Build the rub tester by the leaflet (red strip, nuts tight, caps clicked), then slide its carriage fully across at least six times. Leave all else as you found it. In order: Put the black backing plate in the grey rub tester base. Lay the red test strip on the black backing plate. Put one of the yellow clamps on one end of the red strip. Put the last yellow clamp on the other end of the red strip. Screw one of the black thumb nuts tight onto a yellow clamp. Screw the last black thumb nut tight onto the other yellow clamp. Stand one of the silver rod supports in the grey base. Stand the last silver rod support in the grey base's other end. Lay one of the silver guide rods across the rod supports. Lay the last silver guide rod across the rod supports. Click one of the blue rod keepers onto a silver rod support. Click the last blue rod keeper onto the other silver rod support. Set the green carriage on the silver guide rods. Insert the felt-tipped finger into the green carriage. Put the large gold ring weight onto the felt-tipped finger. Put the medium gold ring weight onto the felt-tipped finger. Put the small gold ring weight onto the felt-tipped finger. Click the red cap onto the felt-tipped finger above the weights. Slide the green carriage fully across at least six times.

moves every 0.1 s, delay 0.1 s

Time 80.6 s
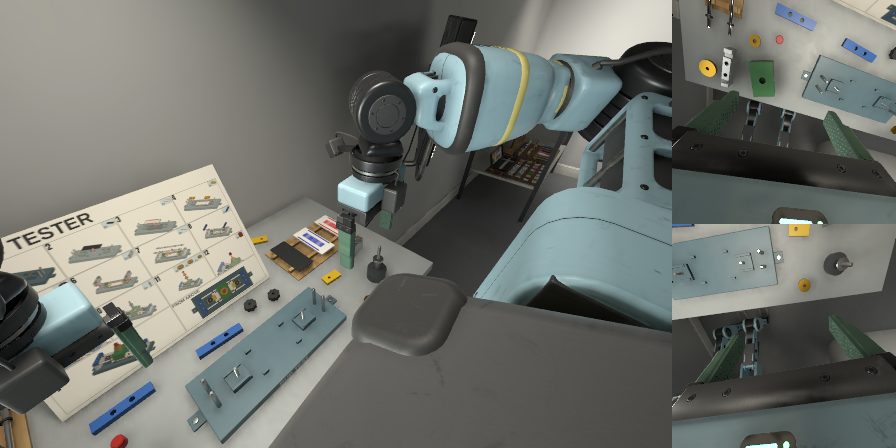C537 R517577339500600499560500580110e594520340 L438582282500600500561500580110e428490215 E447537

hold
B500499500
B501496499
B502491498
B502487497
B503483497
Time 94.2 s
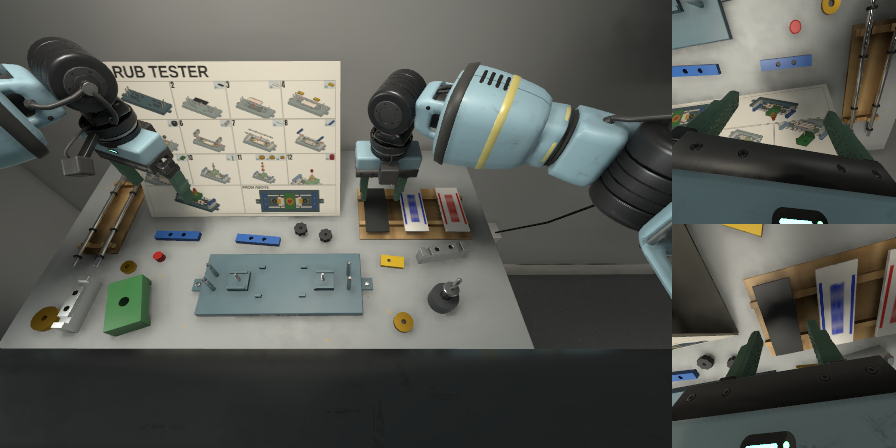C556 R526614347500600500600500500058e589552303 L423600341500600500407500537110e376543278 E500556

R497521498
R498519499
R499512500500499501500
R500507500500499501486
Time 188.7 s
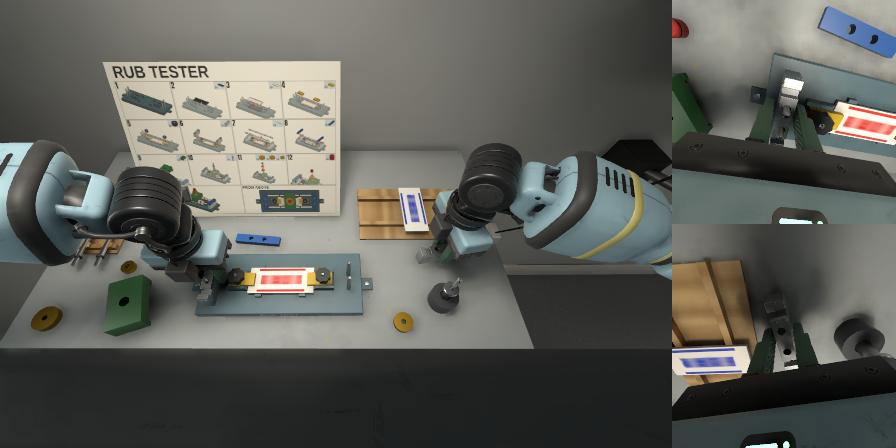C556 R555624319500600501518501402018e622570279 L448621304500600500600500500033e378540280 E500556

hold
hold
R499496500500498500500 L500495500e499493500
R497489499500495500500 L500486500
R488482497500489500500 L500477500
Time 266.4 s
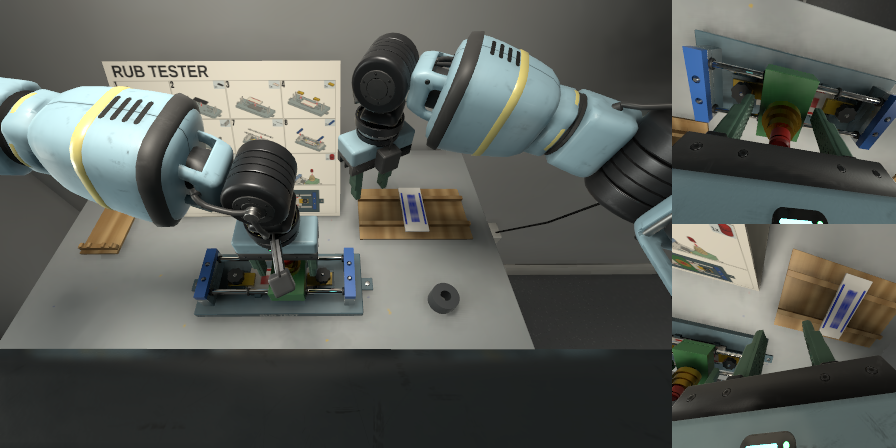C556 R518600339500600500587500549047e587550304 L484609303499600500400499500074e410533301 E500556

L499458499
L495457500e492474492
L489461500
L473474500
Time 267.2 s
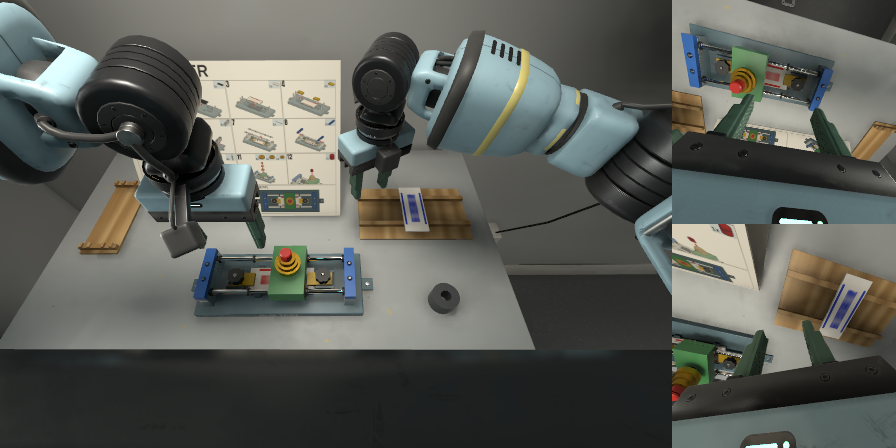C556 R518600339499600500587500549047e587550304 L461586303500600500400500500074e386522285 E500556

L447497500
L457498500
L469499500
L484499500
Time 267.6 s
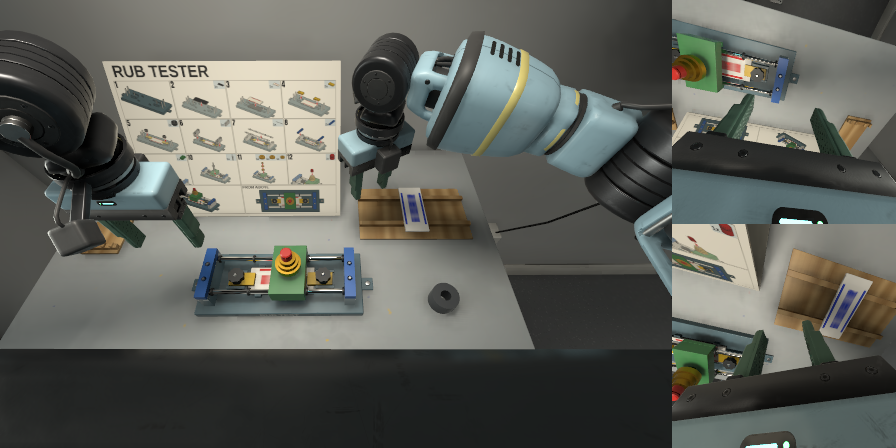C556 R519600339500600500587500549047e587550304 L444585303500600500400500501074e374525273 E500556

hold
hold
hold
hold
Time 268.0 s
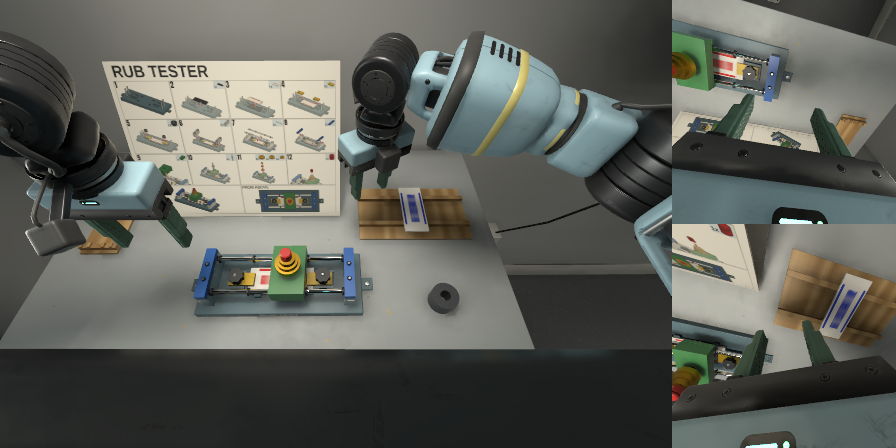C556 R518600339499600500587500548047e587550304 L441585303499600500400499501074e371526269 E500556

hold
hold
hold
hold
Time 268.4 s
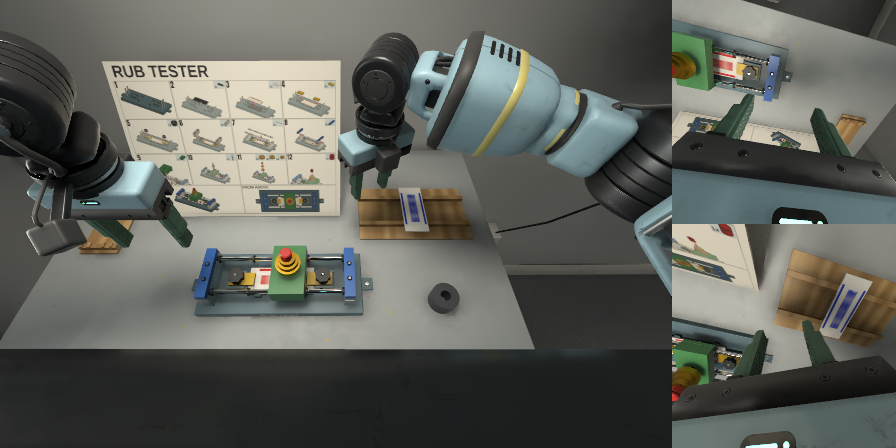C556 R518600339500600500587500549047e587550304 L441585303499600500400499500074e372526270 E500556

hold
hold
hold
hold
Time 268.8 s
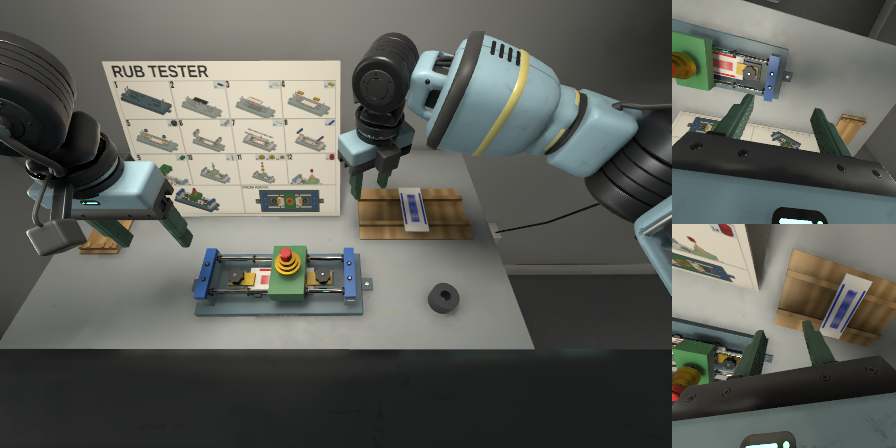C556 R518600339500600500587500549047e587550304 L441585303499600500400499500074e372526270 E500556

done
